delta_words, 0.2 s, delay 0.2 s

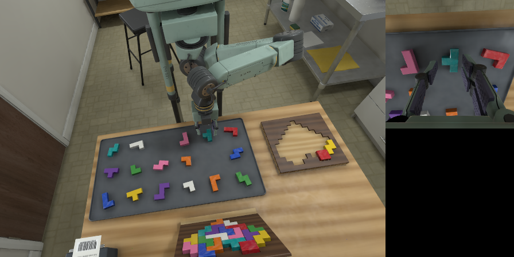R -10 651 423, 1 100 0, 100 -1 8, 46. Base. Camera 704, -8 83 55, 100 10 0

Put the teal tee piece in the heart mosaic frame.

R down 4 tipaway 0 B500500500
